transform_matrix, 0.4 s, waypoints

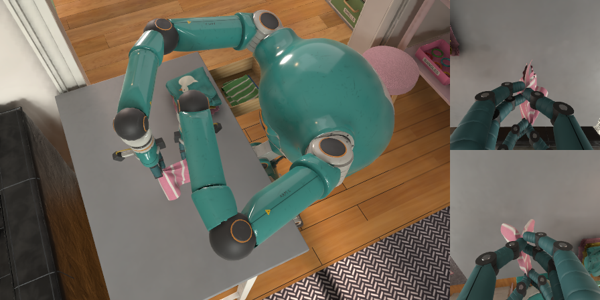R 511 68 865, -11 -3 -99, 2 -100 2, 0, tips 0 -6 144, 12 5 145, -12 2 147. L 422 61 866, 11 -2 -99, -2 100 -2, 0, tips 0 5 144, 12 -8 145, -12 -5 147. Base. Camera 480 542 1740, -16 -47 -87, -95 30 2
right matrix: 0.993 0.021 -0.113 0.511 0.018 -1.000 -0.025 0.068 -0.113 0.023 -0.993 0.865; gripper: 0.000; thumb: 0.000 -0.006 0.144; index: 0.012 0.005 0.145; middle: -0.012 0.002 0.147
left matrix: -0.993 -0.022 0.114 0.422 -0.024 1.000 -0.018 0.061 -0.114 -0.020 -0.993 0.866; gripper: 0.000; thumb: 0.000 0.005 0.144; index: 0.012 -0.008 0.145; middle: -0.012 -0.005 0.147
base: 0.000 0.000 0.000

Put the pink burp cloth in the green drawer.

right matrix: 0.899 -0.426 -0.104 0.493 -0.424 -0.905 0.041 -0.043 -0.111 0.007 -0.994 0.925; thumb: 0.000 0.017 0.130; index: 0.012 -0.011 0.137; middle: -0.012 -0.019 0.135
left matrix: -0.902 0.419 0.099 0.410 0.416 0.908 -0.051 -0.012 -0.111 -0.005 -0.994 0.925; thumb: 0.000 -0.017 0.131; index: 0.012 0.009 0.137; middle: -0.012 0.016 0.135
